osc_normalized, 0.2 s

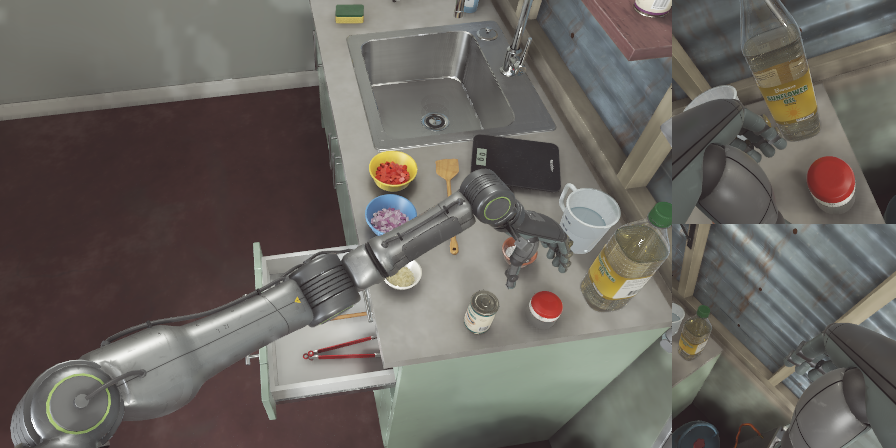R 734 34 884, 0 0 -100, 100 0 0, 114, tips 18 -13 147, 25 124 148, 5 125 149, -15 125 145, -33 123 122. L 893 338 390, 0 -27 -96, -100 2 -1, 96, tips 18 1 148, 25 -113 150, 5 -113 149, -15 -113 145, -32 -112 128. Camera 340 -41 1300, 20 57 -80, 93 -36 -3

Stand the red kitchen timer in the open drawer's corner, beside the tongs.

[0.000, 0.000, 0.000, 0.000, 0.000, 0.000, -1.00, 0.000, 0.000, 0.000, 0.000, 0.000, 0.000, 0.000, 0.000, 0.000, 0.000, 0.000, 0.000, 0.000, 0.000, 0.000, 0.035, -0.063, -0.013, 0.003, 0.010, 0.010, -0.69, 0.000, 0.000, 0.000, 0.000, 0.000, 0.000, 0.000, 0.000, 0.000, 0.000, 0.000, 0.000, 0.000, 0.000, 0.000]
